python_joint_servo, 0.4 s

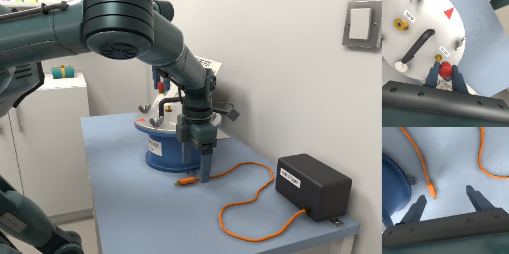R joints 106 39 -125 95 -77 63 45, 482 -204 66, -1 5 -100, 8 -100 -5, 89. L joints 110 23 -103 88 -72 85 96, 481 73 211, 0 0 -100, -55 84 0, 26. Torso joints 369. Base. Camera 231 -846 402, 33 89 -32, 94 -35 0
right.servo_j([1.842, 0.678, -2.183, 1.666, -1.338, 1.092, 0.782])
right.gripper.move(0.089)
left.servo_j([1.913, 0.395, -1.805, 1.544, -1.252, 1.491, 1.680])
left.gripper.move(0.026)
torso.move(0.369)
base.move(0.000, 0.000, 0.000)

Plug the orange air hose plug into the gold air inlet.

right.servo_j([1.841, 0.679, -2.183, 1.664, -1.338, 1.092, 0.781])
left.servo_j([1.904, 0.338, -1.819, 1.460, -1.250, 1.477, 1.811])
left.gripper.move(0.018)
